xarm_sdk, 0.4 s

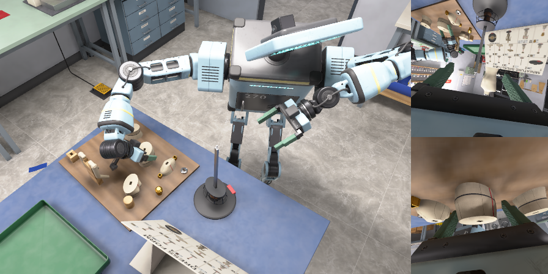R 370 -504 53, -56 31 -77, -48 -87 0, 96. L 449 -19 333, 40 -79 -47, 89 45 -1, 110. Base. Camera 1129 -148 1092, -64 -8 -76, -12 99 0
right.set_servo_cartesian([369.8, -503.7, 53.4, -180.0, 40.0, -29.0])
right.set_gripper_position(740)
left.set_servo_cartesian([448.9, -19.3, 332.7, -179.2, 62.0, 117.6])
left.set_gripper_position(850)
base.move(0.0, 0.0, 0.0)

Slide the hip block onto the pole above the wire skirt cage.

right.set_servo_cartesian([369.9, -503.3, 54.1, -180.0, 39.9, -29.0])
right.set_gripper_position(520)
left.set_servo_cartesian([449.2, -18.9, 332.6, -179.1, 62.0, 117.5])
